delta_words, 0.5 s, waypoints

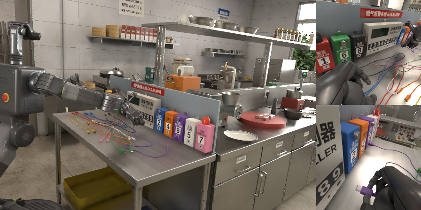R -82 475 1531, 34 90 27, 63 -1 -78, 4, tips 19 33 107, 18 59 109, 6 45 63, -10 42 56, -22 41 51. L -496 392 1819, 21 74 -63, -95 0 -32, 13, tips 15 -27 124, 15 -66 125, 6 -44 74, -10 -41 66, -21 -39 59. Base. Camera 526, 1 21 98, 100 -6 0

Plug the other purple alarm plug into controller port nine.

R right 36 down 15 away 29 tipaway 1 ccw 2 tipright 2 close 4t502524484i505476482m500500500r500500500l500500500 L right 0 tipaway 0 open 1t500500499i500499500m500500500r500500500l500500500 B500500500
